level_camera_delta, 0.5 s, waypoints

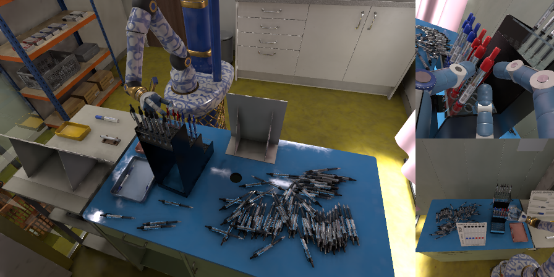R -197 587 670, 66 0 -75, -75 -2 -66, 23, tips 0 -21 147, 16 10 146, -16 10 146. Base. Camera 858, -5 73 68, 100 7 0

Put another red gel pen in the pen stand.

R495494506500500500504t500499500i503501500m497501500 B500500500
